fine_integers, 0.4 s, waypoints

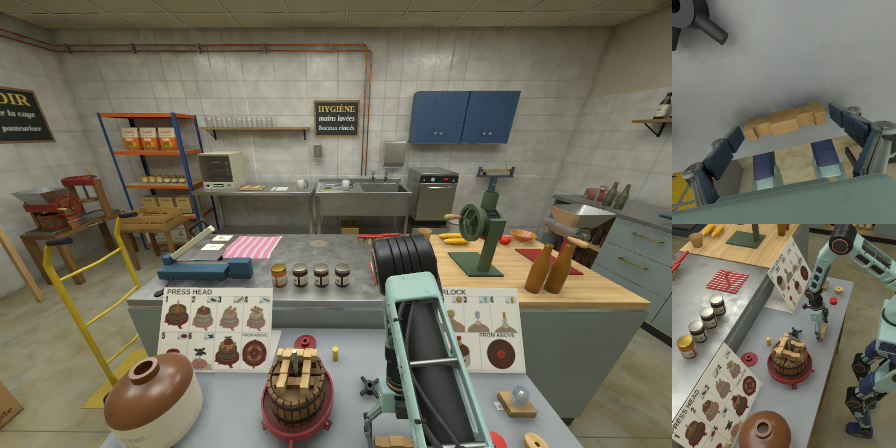R 367 -32 20, -25 0 -97, 0 -100 0, 136. Base. Camera 13 135 818, 93 0 -37, 0 -100 0
36726,-3244,1950,31123,21,-4006,13609,0,0,0

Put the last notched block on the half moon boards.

36707,-3234,1958,31127,21,-3980,10706,1,0,0
